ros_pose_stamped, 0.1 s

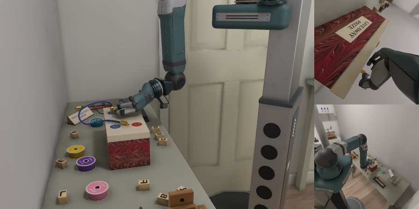R 328 514 928, 86 45 -24, -47 88 -4, 15, tips 15 26 106, 17 69 107, 6 43 69. Base. Camera -279 1175 1241, 52 -79 -32, -84 -55 -2
pose: {position: {x: 0.3278, y: 0.5144, z: 0.9276}, orientation: {x: -0.205, y: 0.762, z: 0.133, w: 0.600}}
gripper: {position: 0.0151}
thumb: {thumb_x: 0.0154, thumb_y: 0.0260, thumb_z: 0.1062}
index: {index_x: 0.0174, index_y: 0.0692, index_z: 0.1073}
middle: {middle_x: 0.0062, middle_y: 0.0430, middle_z: 0.0688}
base: {forward: 0.0000, left: 0.0000, turn_left: 0.000}

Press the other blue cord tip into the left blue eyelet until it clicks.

pose: {position: {x: 0.3133, y: 0.5064, z: 0.9360}, orientation: {x: -0.212, y: 0.760, z: 0.138, w: 0.599}}
gripper: {position: 0.0143}
thumb: {thumb_x: 0.0166, thumb_y: 0.0262, thumb_z: 0.1062}
index: {index_x: 0.0175, index_y: 0.0681, index_z: 0.1072}
middle: {middle_x: 0.0062, middle_y: 0.0433, middle_z: 0.0738}
base: {forward: 0.0001, left: 0.0000, turn_left: 0.000}
